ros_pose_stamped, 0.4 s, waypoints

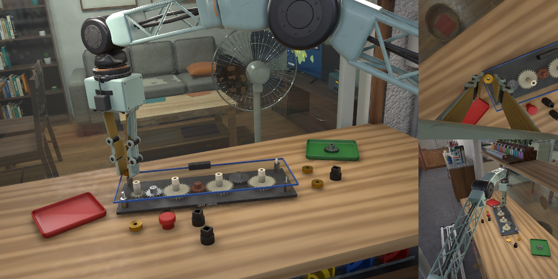R 741 784 72, -1 0 -100, -66 -75 0, 27. Base. Camera -227 786 495, 91 -22 -36, -26 -96 -7
pose: {position: {x: 0.7407, y: 0.7840, z: 0.0720}, orientation: {x: -0.936, y: 0.353, z: 0.004, w: 0.001}}
gripper: {position: 0.0275}
base: {forward: 0.0000, left: 0.0000, turn_left: 0.000}

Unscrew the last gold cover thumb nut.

pose: {position: {x: 0.7417, y: 0.7842, z: 0.0720}, orientation: {x: -1.000, y: 0.022, z: -0.002, w: 0.002}}
gripper: {position: 0.0000}
